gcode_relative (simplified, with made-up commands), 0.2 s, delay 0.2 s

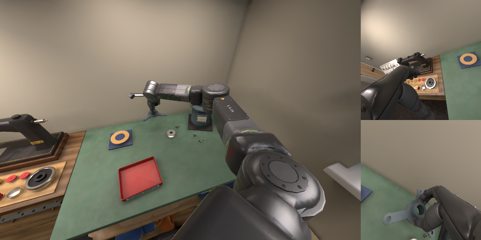R 643 -384 168, 0 0 -100, 86 -52 0, 34, tips 15 21 124, 24 70 125, 6 71 126, -10 43 56, -22 42 51. L 531 146 418, 0 0 -100, -100 0 0, 96, tips 15 12 123, 21 -106 124, 4 -106 125, -13 -107 122, -28 -104 102. Base. Head -44 40. Camera 60 -60 650, 54 -53 -65, -69 -72 1

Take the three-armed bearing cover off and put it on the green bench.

T1 G91 G1 X3.7 Y5.8 Z-40.4 A0.0 B-0.2 C2.7 S19.5
T2 G91 G1 X0.0 Y0.3 Z0.0
